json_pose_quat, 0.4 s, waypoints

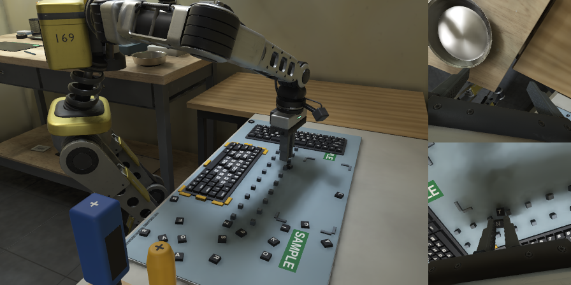R 424 -371 41, 1 0 -100, -81 -59 0, 16. L 278 316 236, 0 0 -100, 87 -50 0, 110. Base. Camera -3 -1070 452, 29 86 -43, 95 -32 0
{"right": {"position": [0.424, -0.371, 0.041], "rotation": [0.001, -0.892, 0.452, -0.003], "gripper": 0.016}, "left": {"position": [0.278, 0.316, 0.236], "rotation": [0.001, -0.865, -0.502, 0.001], "gripper": 0.110}, "base": [0.000, 0.000, 0.000]}

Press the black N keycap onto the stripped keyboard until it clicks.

{"right": {"position": [0.326, -0.349, 0.041], "rotation": [0.000, -0.914, 0.405, 0.002], "gripper": 0.015}, "left": {"rotation": [0.000, -0.869, -0.495, 0.000]}}
